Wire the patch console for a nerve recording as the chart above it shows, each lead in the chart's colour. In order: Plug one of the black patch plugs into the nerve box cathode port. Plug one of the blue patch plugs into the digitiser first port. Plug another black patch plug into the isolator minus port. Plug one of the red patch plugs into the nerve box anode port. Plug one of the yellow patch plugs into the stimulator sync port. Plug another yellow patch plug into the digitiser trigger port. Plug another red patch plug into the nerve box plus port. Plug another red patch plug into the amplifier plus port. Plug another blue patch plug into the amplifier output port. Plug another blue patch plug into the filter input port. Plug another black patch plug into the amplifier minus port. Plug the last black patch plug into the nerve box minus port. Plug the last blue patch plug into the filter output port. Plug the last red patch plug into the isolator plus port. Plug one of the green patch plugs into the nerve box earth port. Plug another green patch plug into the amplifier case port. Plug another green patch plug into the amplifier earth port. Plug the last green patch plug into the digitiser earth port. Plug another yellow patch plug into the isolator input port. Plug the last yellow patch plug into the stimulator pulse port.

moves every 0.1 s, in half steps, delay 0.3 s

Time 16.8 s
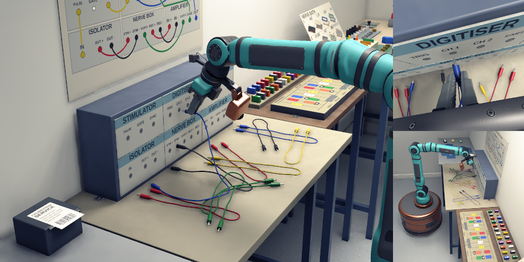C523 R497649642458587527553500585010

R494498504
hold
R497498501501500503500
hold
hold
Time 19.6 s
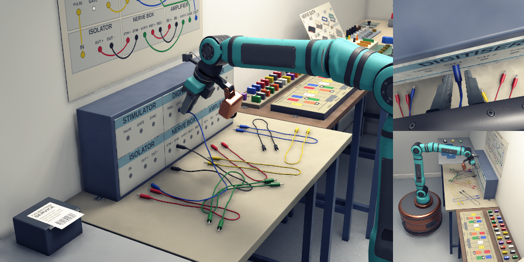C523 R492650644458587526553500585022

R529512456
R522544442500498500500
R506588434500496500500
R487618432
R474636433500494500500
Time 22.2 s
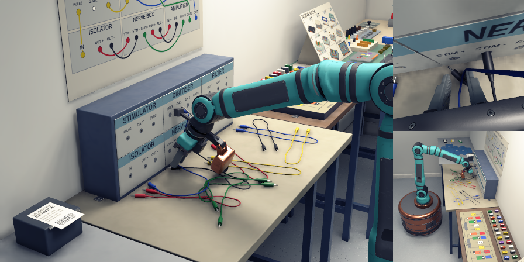C523 R485688631455586525548499588027

hold
R495514496
R499504493
R509492486
R523480478
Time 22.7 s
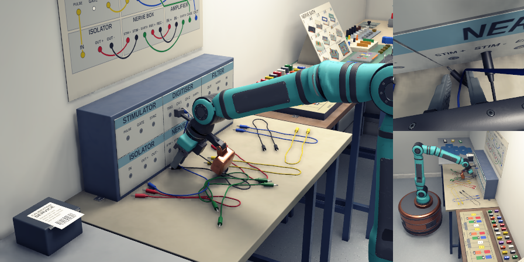C523 R485688631455585526549499587027

R544470463
R564456452
R576442445498498499500
R576436445
R564442452
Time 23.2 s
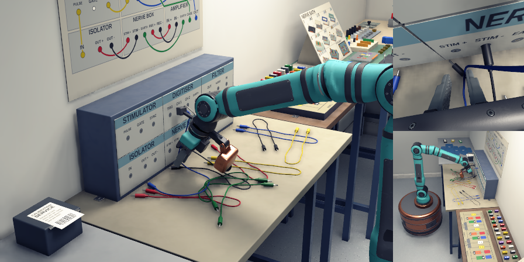C523 R488685628456586524548500588026

R547454465500498500500
R530472478
hold
R507494494
hold
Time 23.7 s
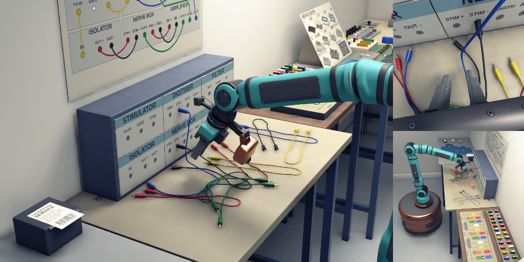C523 R501675619456586524547500588026

hold
hold
R488504492500490500495
R472514485500480500500
R448528478500464500500
R432540480503452499500
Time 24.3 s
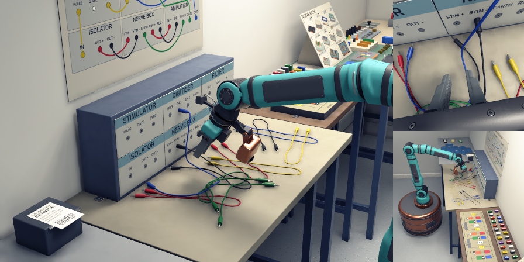C523 R502674618456587523547500588026

R428550498505448498500
R433554517510450498500
R449546538513458500500
R467536553513466500500
R487520562513474500500
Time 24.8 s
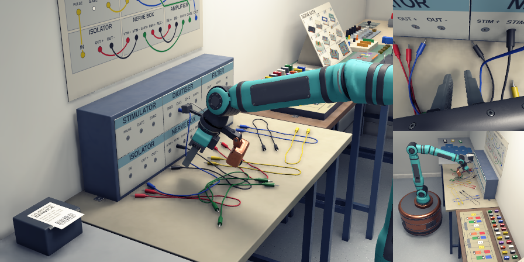C523 R492681616452587512522498598021

R498512565513482500500
R503510556511488501500
R500514544509492500500
R496518527
R493518515
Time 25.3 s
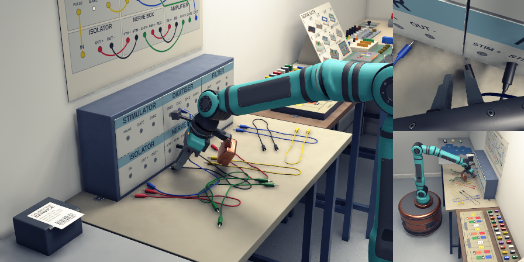C523 R486687626450586510501489599021

hold
hold
hold
hold
R503498499500500500479
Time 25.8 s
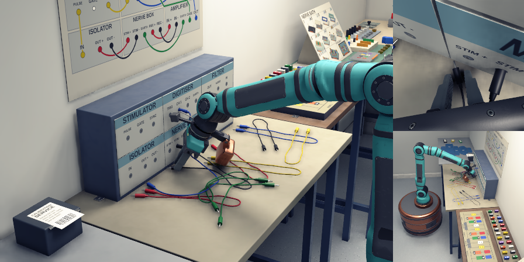C523 R485690631450586511499487599021

hold
hold
hold
hold
hold
R503492495499502502500
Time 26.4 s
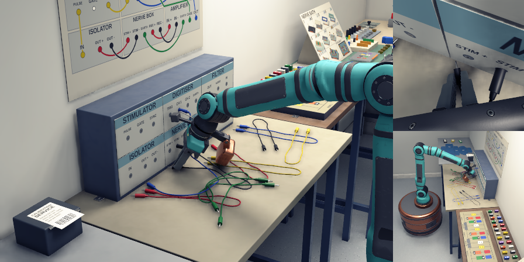C523 R485691631450586511499486599010

R503482488496506500500
R504466471488518501500
R504452453477532503500
R498442433466550506500
R490438421456564510500
R479448422451568515500
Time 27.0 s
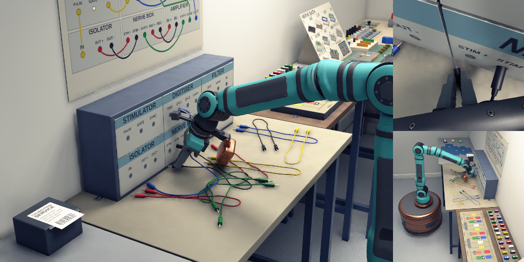C523 R485689630450586511502489599010

R467462432452564518500
R466478454464548516500
R470490475476532513500
R481496489
hold
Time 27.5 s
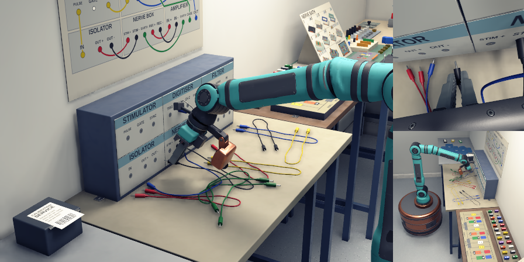C523 R483679616448585508540516590010

hold
hold
hold
hold
R492498503
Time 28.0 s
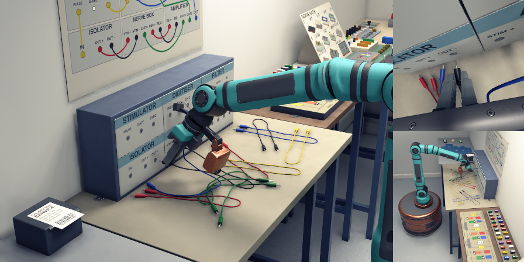C523 R479678613445583506551528582010

R485498509500502500500
R479498512
R479498512
R481498513501500503500
R481498513503500503500
R478498514502500505500
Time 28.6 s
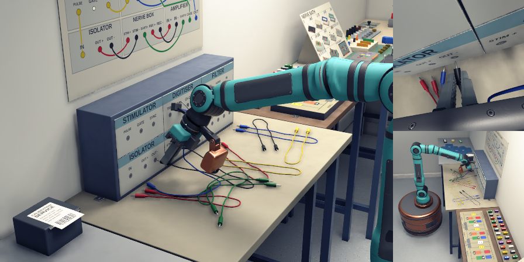C523 R477678614445583506551528581010

R475498515504502506500
R479498512
hold
R495498502501500503500
R503498499500500500500
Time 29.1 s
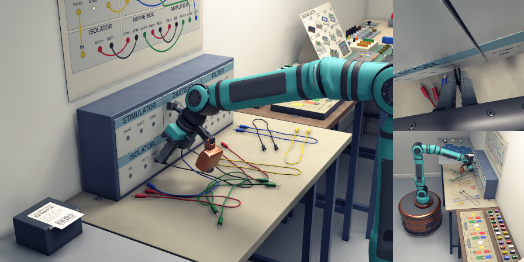C523 R474678616444583507551528581010

R503498497
hold
R503498497
hold
hold
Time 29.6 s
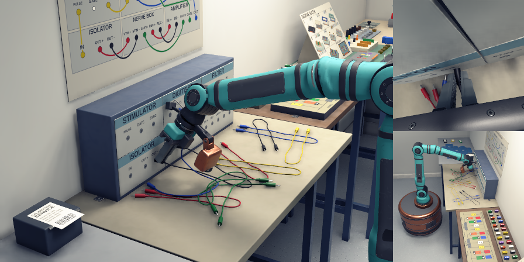C523 R473678617444583507551528581010

R503498497500500500512
hold
hold
hold
R503494499
R507488499
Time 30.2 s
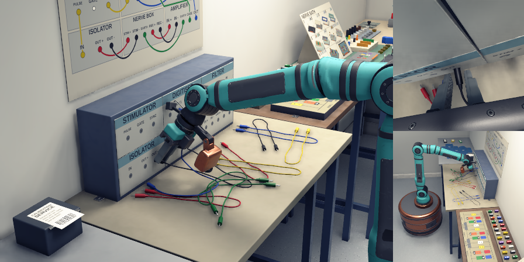C523 R473678616444583507551528581022

R514482493500498500500
R524476482503496499500
R527478460507490494500
R525488432516480490500
R513504405524470487500
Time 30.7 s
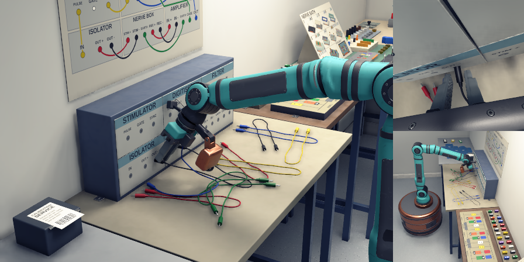C523 R474677616444583507551528582022

R495520387532462484500
R482528390534460485500
R477524410528466487500
R482516439519476491500
R490508465511486496500
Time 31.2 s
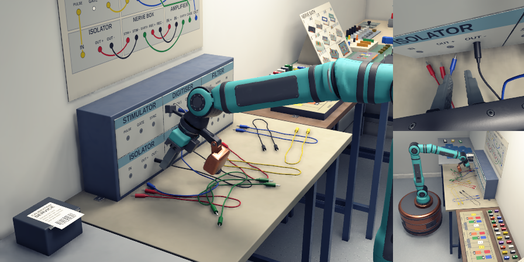C523 R477677601449586509538513592022

hold
hold
hold
hold
R486506507500502500494
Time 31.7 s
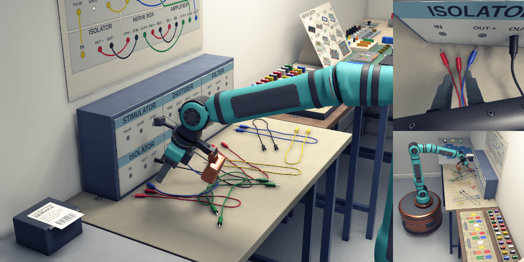C523 R474680591452587513525500597022

R471516511500504500500
R461538513500506500500
R465556510
R478558505500504500500
R488546501
R497526501
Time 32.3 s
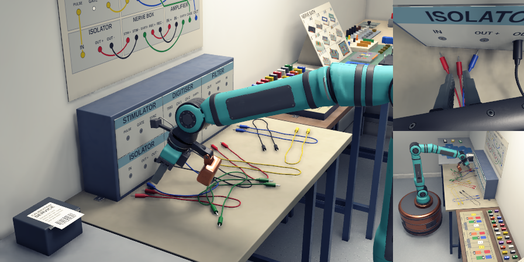C523 R471682592452587513527500596016

hold
hold
hold
hold
R503498499500500500484
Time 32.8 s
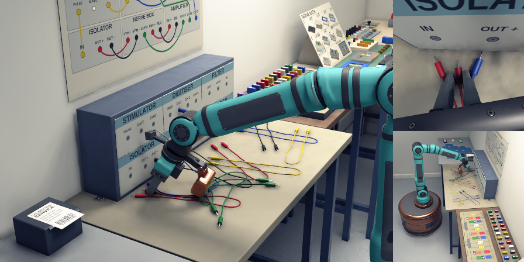C523 R468691593452587514528500596016

hold
hold
hold
hold
hold
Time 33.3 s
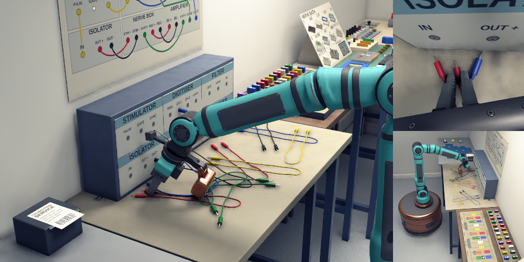C523 R468691593452587514529500596010

R505486498500498500500
R512470499500496500500
R531446503
R554428512497498501500
R583416530495504502500
R609416546494512504500
R620432564492520503500
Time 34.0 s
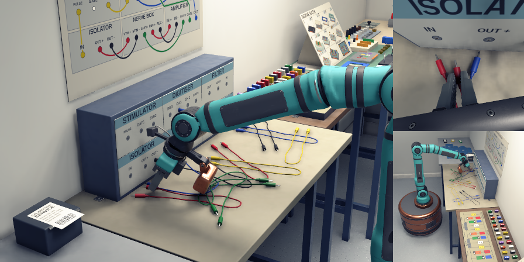C523 R470687593452587513527500596010

R620452579495526502500
R606480595495530502500
R587504606496530500500
R552520608497528501500
R517526602498524499500
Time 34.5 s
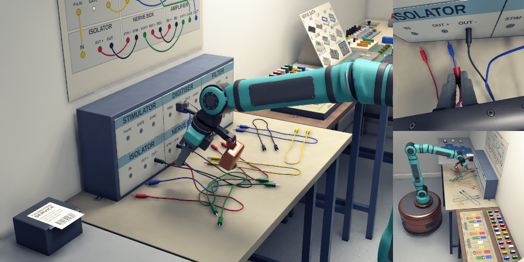C523 R490673604452586514536505593010

R478524587500518500500
R455520569500514500500
R451512550
R461506533502504501500
R476502518
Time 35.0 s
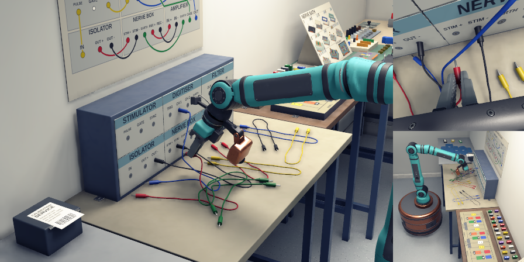C523 R496677624454587520551508586010

hold
hold
hold
hold
hold
